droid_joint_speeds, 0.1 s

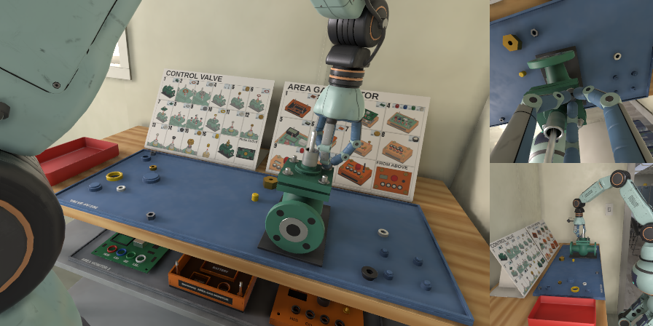R joints 28 21 93 5 59 102, 445 -231 1026, 0 0 -100, -67 -74 0, 10, tips 0 -9 143, 14 4 145, -12 9 146. Torso joints 270. Base. Camera -106 -242 1238, 86 30 -41, 36 -93 6

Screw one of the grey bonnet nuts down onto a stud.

[0.00, -0.02, 0.03, 0.00, -0.02, -1.84, 0.78, 0.000, -0.049, 0.000, 0.020, 0.031, -0.002, -0.035, 0.005, 0.000, 0.000, 0.000, 0.000, 0.00]
